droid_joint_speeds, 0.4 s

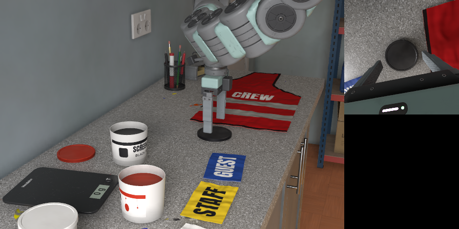R joints 78 4 -28 23 -56 -35 -80, 374 -366 43, 0 0 -100, 0 -100 0, 110. Torso joints 521. Base. Camera -15 883 539, 36 -87 -34, -92 -38 0

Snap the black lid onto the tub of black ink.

[0.10, -0.01, 0.04, -0.05, 0.11, 0.06, 0.07, 0.00, 0.000, 0.000, 0.000, 0.000]
